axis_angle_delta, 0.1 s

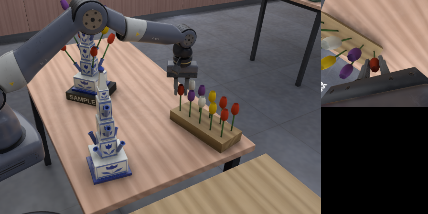R 669 -210 134, 3 -1 -100, -70 71 -3, 26. Base. Camera -129 -887 759, 59 58 -56, 72 -70 3

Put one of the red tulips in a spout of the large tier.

position: 0.0 0.0 0.0; rotation: -0.16 -0.99 -0.04 0.1; gripper: 2.3
base: 0.0 0.0 0.0
